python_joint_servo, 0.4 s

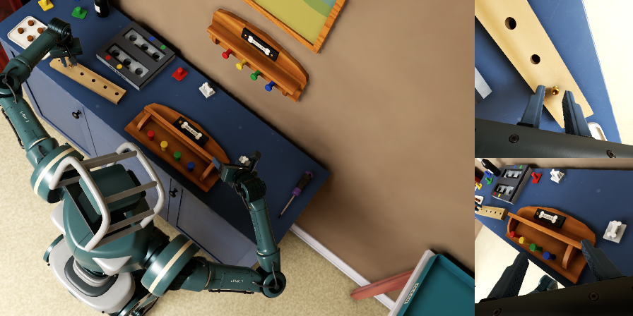R joints 54 52 -34 124 -93 76 27, 436 -123 218, 35 65 -68, 63 -70 -34, 75. L joints 96 78 -106 66 -85 81 -138, 422 610 52, 0 0 -100, -81 59 0, 26. Torso joints 332. Base. Camera -149 -333 1671, 39 12 -91, 61 -78 16
right.servo_j([0.950, 0.912, -0.594, 2.170, -1.624, 1.318, 0.464])
right.gripper.move(0.075)
left.servo_j([1.678, 1.354, -1.847, 1.150, -1.475, 1.421, -2.412])
left.gripper.move(0.026)
torso.move(0.332)
base.move(0.000, 0.000, 0.000)

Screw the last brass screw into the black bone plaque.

left.servo_j([1.652, 1.356, -1.852, 1.151, -1.467, 1.389, -2.412])
